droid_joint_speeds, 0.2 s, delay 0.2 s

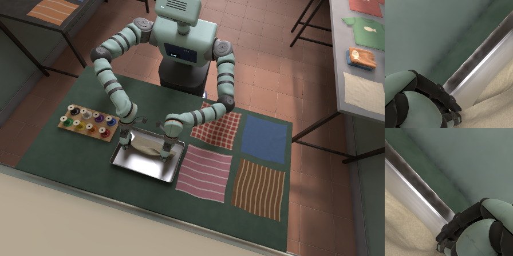R joints 113 44 -92 73 -128 70 -135, 715 -90 862, 0 0 -100, 100 -2 0, 0, tips 13 40 102, 19 46 104, 7 47 105. L joints 92 39 -54 73 77 -92 77, 718 99 863, 0 0 -100, -100 2 0, 0, tips 13 -39 102, 19 -48 105, 5 -47 104. Torso joints 118. Base. Camera 950 229 1754, -42 -5 -91, -27 96 8

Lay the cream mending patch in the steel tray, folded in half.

[-0.11, -0.17, 0.02, -0.36, 0.07, -0.14, -0.15, 1.00, 0.000, 0.000, 0.000, 0.000, 0.000, 0.000, 0.000, 0.000, 0.000, 0.00, -0.16, -0.02, -0.38, -0.14, 0.27, -0.27, 1.00, 0.000, 0.000, 0.000, 0.000, 0.000, 0.000, 0.000, 0.000, 0.000, 0.000, 0.000, 0.000, 0.00]
